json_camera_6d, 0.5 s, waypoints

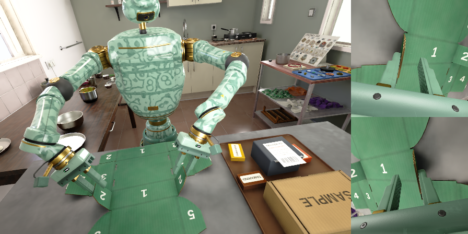R -241 216 546, 60 73 32, -80 59 15, 30. L 19 176 577, -41 89 19, -87 -32 -36, 30. Base. Camera 509, -7 -86 -50
{"right": {"position": [-0.241, 0.216, 0.546], "rotation": [0.080, 0.347, -0.934, -0.796, 0.586, 0.149], "gripper": 0.030}, "left": {"position": [0.019, 0.176, 0.577], "rotation": [0.261, 0.316, -0.912, -0.874, -0.325, -0.363], "gripper": 0.030}, "base": [0.000, 0.000, 0.000]}

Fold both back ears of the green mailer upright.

{"right": {"position": [-0.174, 0.222, 0.564], "rotation": [0.094, 0.345, -0.934, -0.846, 0.522, 0.108], "gripper": 0.030}, "left": {"position": [-0.045, 0.202, 0.579], "rotation": [0.246, 0.309, -0.919, -0.910, -0.254, -0.329], "gripper": 0.030}, "base": [0.000, 0.000, 0.000]}
